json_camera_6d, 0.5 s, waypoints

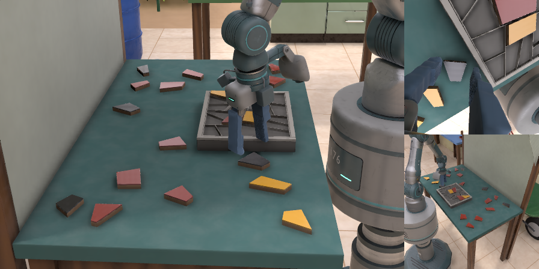R 127 3 1211, 17 82 55, 78 -45 43, 59. Base. Camera 604, -2 -89 -45
{"arm": {"position": [0.127, 0.003, 1.211], "rotation": [-0.606, -0.357, 0.711, 0.778, -0.455, 0.434], "gripper": 0.059}, "base": [0.000, 0.000, 0.000]}

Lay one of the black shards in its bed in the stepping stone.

{"arm": {"position": [0.127, 0.022, 1.208], "rotation": [-0.575, -0.352, 0.739, 0.797, -0.444, 0.408], "gripper": 0.059}, "base": [0.001, 0.000, 0.000]}
